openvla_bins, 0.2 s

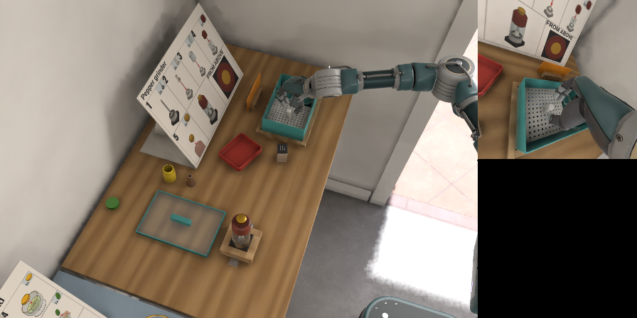R 160 -164 1478, -3 53 85, -61 -68 40, 35, tips 15 22 125, 23 72 125, 7 72 125, -10 40 66, -21 39 59. Base. Camera 1205, 0 -57 -82

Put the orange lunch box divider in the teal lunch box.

139 111 114 128 128 128 106 128 128 128 128 128 128 128 128 128 128 128 128 128 128 128 128 128 128
